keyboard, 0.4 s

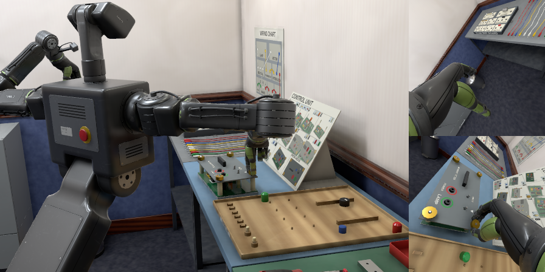R 132 496 1451, -1 100 0, 1 0 100, 17, tips 13 31 124, 24 62 125, 6 64 125, -10 42 56, -22 41 51. L -535 258 1850, 0 100 -1, -31 0 -95, 96, tips 15 12 123, 21 -106 124, 4 -106 125, -13 -107 122, -28 -104 102. Base. Camera 579, -1 25 97, 100 5 0

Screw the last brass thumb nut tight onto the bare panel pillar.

R> d1 w1 e32 x15
